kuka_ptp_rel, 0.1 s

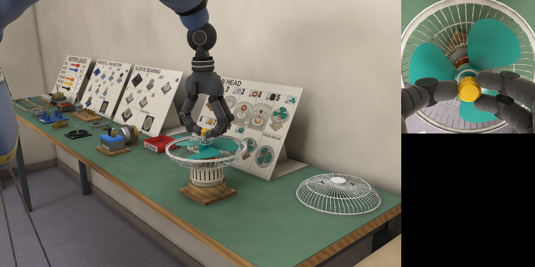R joints 132 51 -135 117 -69 17 -156, 668 -372 175, 0 0 -100, 58 -82 0, 17, tips 0 -22 158, 15 18 160, -15 18 160. Torso joints 625. Base. Camera 278 -1352 490, 34 90 -28, 93 -37 -4

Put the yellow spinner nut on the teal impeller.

PTP_REL {A1 -0.26, A2 0.09, A3 -0.03, A4 0.13, A5 0.15, A6 -0.31, A7 0.08}
GRIP(2.3)
